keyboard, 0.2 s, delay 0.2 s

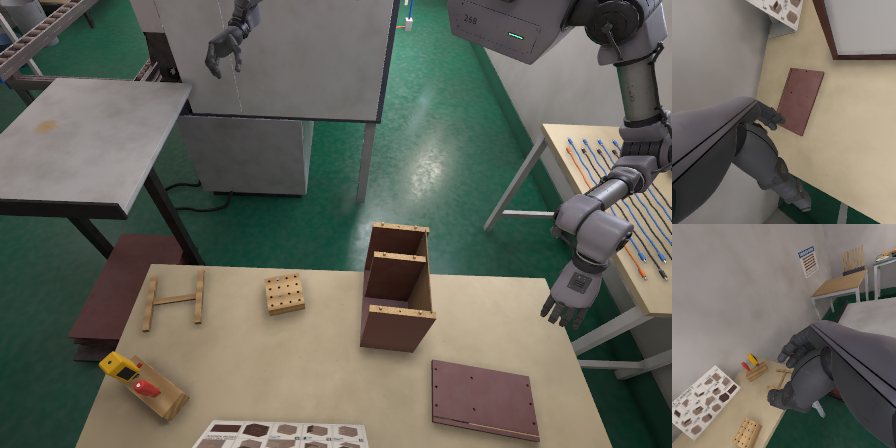R -308 529 984, 27 50 -83, -95 0 -31, 42, tips 15 18 125, 23 76 126, 5 76 125, -13 76 122, -34 76 109. L 581 757 371, 43 89 17, 55 -40 73, 96, tips 15 12 123, 26 -106 124, 5 -107 125, -16 -107 122, -40 -102 103. Base. Camera 1855, 3 79 61, 100 -3 0

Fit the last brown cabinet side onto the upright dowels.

R> f4 L> f4
